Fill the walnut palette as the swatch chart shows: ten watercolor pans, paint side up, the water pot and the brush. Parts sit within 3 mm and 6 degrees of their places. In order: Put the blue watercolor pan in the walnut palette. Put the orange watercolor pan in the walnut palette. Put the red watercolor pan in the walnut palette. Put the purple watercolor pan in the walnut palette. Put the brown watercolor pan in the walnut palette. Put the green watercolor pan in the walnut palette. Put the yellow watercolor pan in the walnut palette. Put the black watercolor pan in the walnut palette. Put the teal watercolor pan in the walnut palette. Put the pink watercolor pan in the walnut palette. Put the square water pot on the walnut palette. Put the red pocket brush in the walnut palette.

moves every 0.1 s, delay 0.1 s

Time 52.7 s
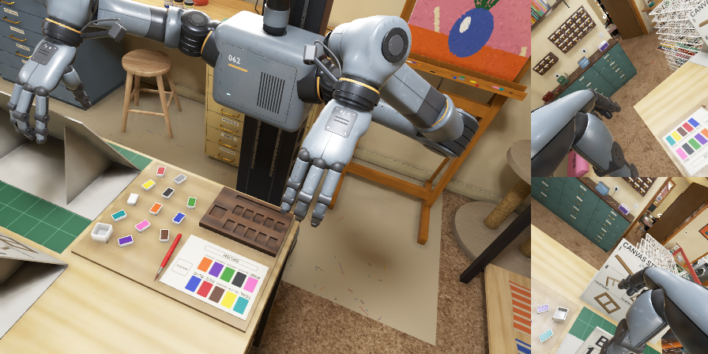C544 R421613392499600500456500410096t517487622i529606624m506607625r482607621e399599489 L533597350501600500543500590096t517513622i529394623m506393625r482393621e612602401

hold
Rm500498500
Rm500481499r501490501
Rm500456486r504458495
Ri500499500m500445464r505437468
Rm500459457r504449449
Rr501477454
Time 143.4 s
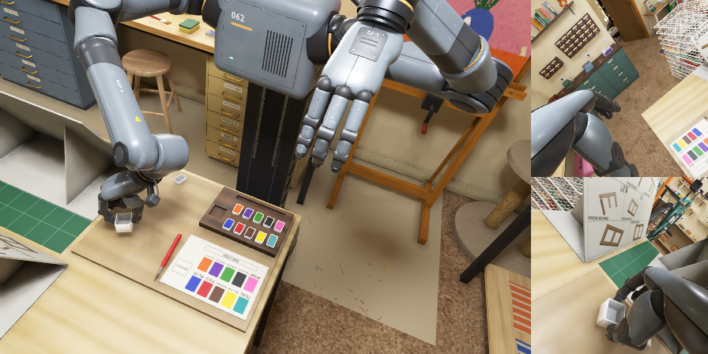C544 R447669382503600499400503503016t517524623i526569625m506544568r487540560e426580444 L533570350501600500543500590096t517513622i529394623m506393625r482393621e612574401

R549494514499470497500e502484501
R549495515499470497500e503488500
R549496515499470497500m500501499r500501499
R548498514499470497500
R548499514499471498500
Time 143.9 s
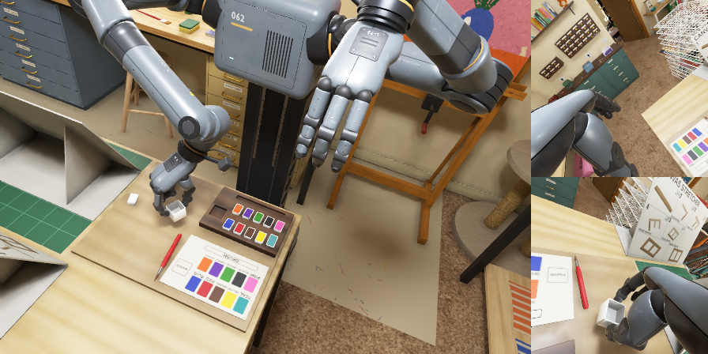C544 R474666390508600500414507449017t517524623i526569625m506544565r487542558e428572445 L533570350501600500543500590096t517513622i529394623m506393625r482393621e612574401

R543500512499474498500
R537502510500478498500
R527504507500484498500
R518505505500489498500
R509504503
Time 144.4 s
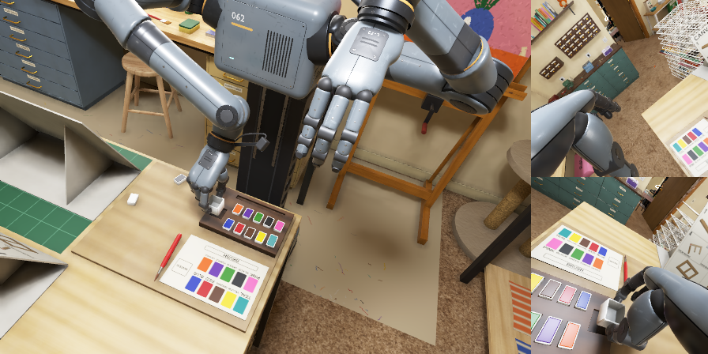C544 R493667396510599503442509419017t517524623i526569625m506545565r487542558e432571442 L533570350501600500543500590096t517513622i529394623m506393625r482393621e612574401

hold
R500500500499500500500
hold
hold
R498501501
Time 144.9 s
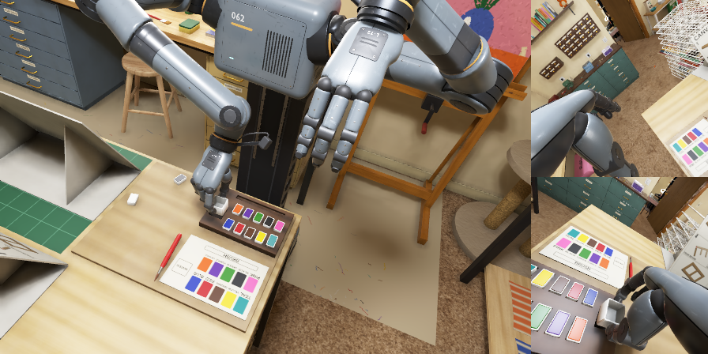C544 R495668397511599503444508418017t517524623i526569625m506545565r487542558e433572442 L533570350501600500543500590096t517513622i529394623m506393625r482393621e612574401

R497503503500501499500
R496504503500502499500
R496504503
R498504501
R499504500
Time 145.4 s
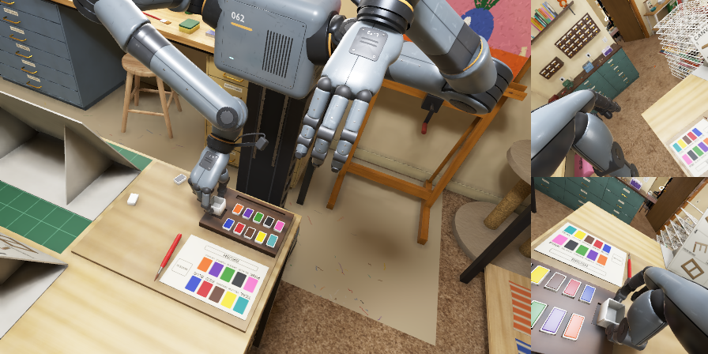C544 R493670398512599503443509419017t517524623i526569625m506545565r487542558e432573442 L533570350501600500543500590096t517513622i529394623m506393625r482393621e612574401

R497503499
R496501499500500501500
R498502499499500504500
R501504500498500507500
R502505500499501508500
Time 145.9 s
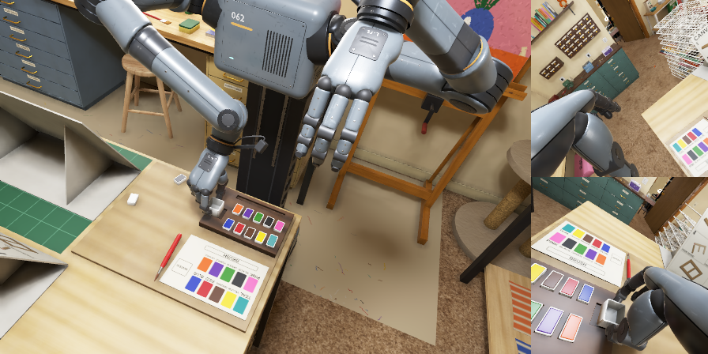C544 R492671397508600501442506418017t517523623i525569624m506545565r487542558e432573442 L533570350501600500543500590096t517513622i529394623m506393625r482393621e612574401

R502504500500501506500
hold
hold
R500501501t501507499i500495499
hold
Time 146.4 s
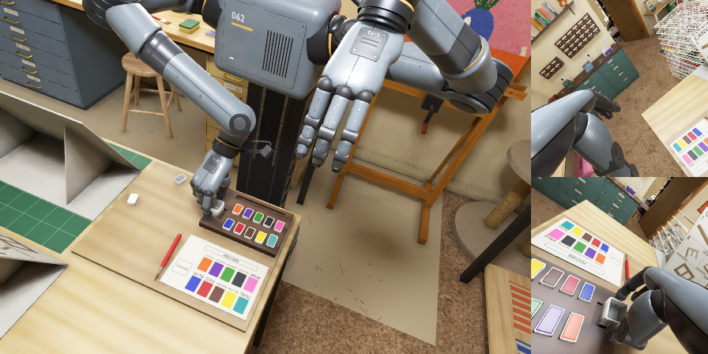C544 R493672397501600501442501419016t517524623i525569624m506545565r487542558e437573439 L533570350501600500543500590096t517513622i529394623m506393625r482393621e612574401

R500500500
R500498500
R500495500
R500492500
R500492500i500493499
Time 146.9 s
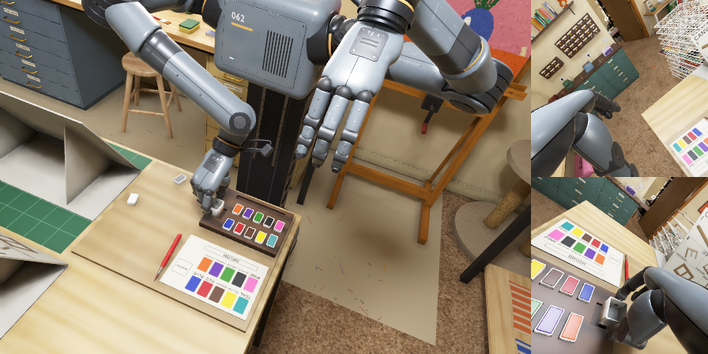C544 R493671397501600501442501419015t516525623i526569625m506545565r487542558e437573439 L533570350501600500543500590096t517513622i529394623m506393625r482393621e612574401

R500495500
hold
hold
hold
R502501500499499497500
R504503500499499493500
